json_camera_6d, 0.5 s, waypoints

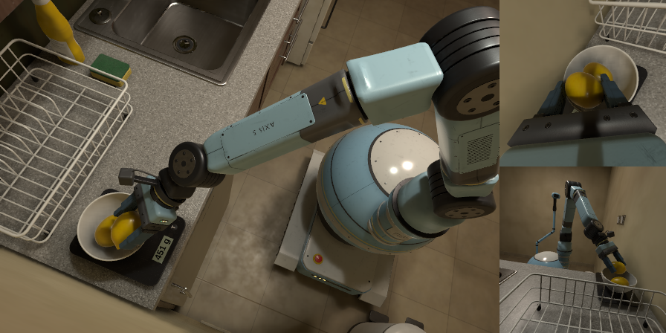R -257 127 695, -73 58 36, -36 -78 52, 65. Camera 1734, 11 -40 -91
{"arm": {"position": [-0.257, 0.127, 0.695], "rotation": [-0.579, -0.253, -0.775, -0.357, -0.776, 0.520], "gripper": 0.065}}

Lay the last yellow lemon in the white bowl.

{"arm": {"position": [-0.258, 0.134, 0.709], "rotation": [-0.579, -0.253, -0.775, -0.357, -0.776, 0.520], "gripper": 0.075}}
